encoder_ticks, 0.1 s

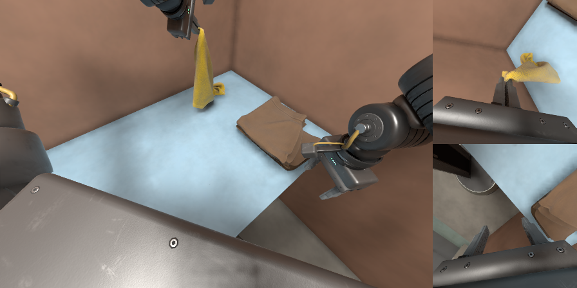R joints 135 21 -126 143 -48 14 -93, 350 -182 1013, 0 0 -100, 90 44 0, 71. L joints 132 37 -112 108 -65 -15 68, 654 254 1211, 78 -2 -63, -63 2 -78, 4. Torso joints 711. Base. Head 17 54. Camera 120 21 1397, 56 17 -81, 30 -96 0
3583,2290,618,3670,1498,2204,989,71,3549,2466,777,3271,1311,1882,2817,4,711,0,0,2048,2243,2667

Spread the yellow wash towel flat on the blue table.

3583,2291,618,3671,1498,2204,989,71,3593,2460,798,3287,1263,1924,2854,6,712,0,0,2048,2245,2666
